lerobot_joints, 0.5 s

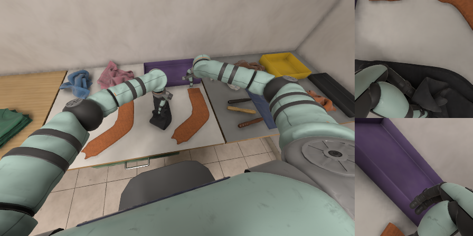R joints 58 52 -59 88 62 -73 79, 598 -237 901, 0 0 -100, 100 -8 0, 49, tips 13 9 104, 18 70 105, 3 70 106. L joints 76 8 -72 53 102 -97 49, 472 -36 851, -48 39 -79, -61 50 62, 1, tips 11 -26 105, 18 -40 105, 4 -40 105. Torso joints 285. Base. Head -15 55. Camera 106 -20 1397, 48 -15 -86, -26 -97 2
{"right_j1.pos": 58.3, "right_j2.pos": 52.2, "right_j3.pos": -58.7, "right_j4.pos": 87.9, "right_j5.pos": 61.7, "right_j6.pos": -72.8, "right_j7.pos": 79.0, "right_grip.pos": 60, "right_thumb_x.pos": 12.9, "right_thumb_y.pos": 8.7, "right_thumb_z.pos": 104.3, "right_index_x.pos": 17.6, "right_index_y.pos": 69.8, "right_index_z.pos": 105.1, "right_middle_x.pos": 3.4, "right_middle_y.pos": 69.9, "right_middle_z.pos": 105.6, "left_j1.pos": 76.4, "left_j2.pos": 7.9, "left_j3.pos": -72.5, "left_j4.pos": 52.9, "left_j5.pos": 101.6, "left_j6.pos": -96.8, "left_j7.pos": 49.4, "left_grip.pos": 2, "left_thumb_x.pos": 11.1, "left_thumb_y.pos": -26.2, "left_thumb_z.pos": 105.5, "left_index_x.pos": 18.1, "left_index_y.pos": -39.5, "left_index_z.pos": 104.7, "left_middle_x.pos": 3.5, "left_middle_y.pos": -40.5, "left_middle_z.pos": 105.2, "t1.pos": 284.8, "forward.pos": 0.0, "left.pos": 0.0, "turn_left.pos": 0.0, "pan.pos": -15.1, "tilt.pos": 55.0}

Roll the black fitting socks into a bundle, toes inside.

{"right_j1.pos": 58.2, "right_j2.pos": 52.2, "right_j3.pos": -58.7, "right_j4.pos": 87.9, "right_j5.pos": 61.7, "right_j6.pos": -72.8, "right_j7.pos": 79.0, "right_grip.pos": 60, "right_thumb_x.pos": 12.9, "right_thumb_y.pos": 8.5, "right_thumb_z.pos": 104.5, "right_index_x.pos": 17.6, "right_index_y.pos": 69.6, "right_index_z.pos": 105.0, "right_middle_x.pos": 3.7, "right_middle_y.pos": 69.9, "right_middle_z.pos": 105.4, "left_j1.pos": 76.2, "left_j2.pos": 8.4, "left_j3.pos": -72.6, "left_j4.pos": 53.8, "left_j5.pos": 101.7, "left_j6.pos": -96.9, "left_j7.pos": 49.8, "left_grip.pos": 0, "left_thumb_x.pos": 16.7, "left_thumb_y.pos": -59.2, "left_thumb_z.pos": 88.5, "left_index_x.pos": 15.6, "left_index_y.pos": -26.0, "left_index_z.pos": 95.7, "left_middle_x.pos": 4.0, "left_middle_y.pos": -35.5, "left_middle_z.pos": 100.2, "t1.pos": 284.8, "forward.pos": 0.0, "left.pos": -0.1, "turn_left.pos": 0.0, "pan.pos": -15.0, "tilt.pos": 54.9}
